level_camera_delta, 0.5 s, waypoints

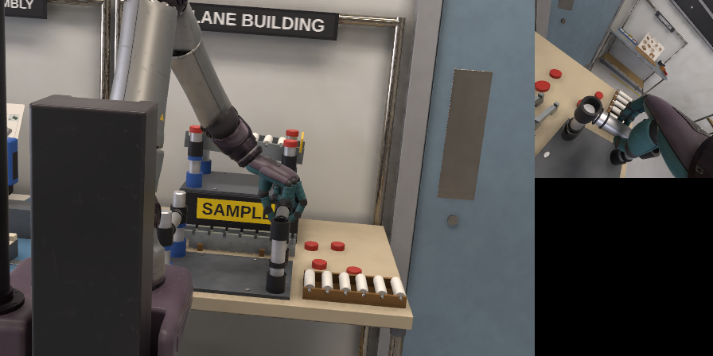R 60 405 1355, 14 99 -1, 99 -14 -8, 23, tips 15 26 125, 24 64 125, 7 65 125, -10 43 56, -22 42 51. Camera 1408, 2 23 97, 100 -7 0

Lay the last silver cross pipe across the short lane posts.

R500551500500500500485t501513497i499494498m500494498r500500500l501499501
